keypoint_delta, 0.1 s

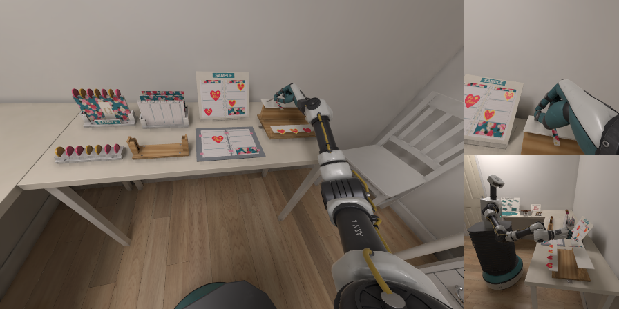R 237 319 706, -60 55 58, 5 -70 71, 0, tips 15 36 124, 18 49 125, 6 44 68, -10 41 61, -21 40 55. Base. Head -26 34. Camera 1262, 7 71 70, 100 -9 0

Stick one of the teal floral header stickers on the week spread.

R500469500500499500500499500t500502500i500498499m500500500r500500500l500500500 B500500500 E501500
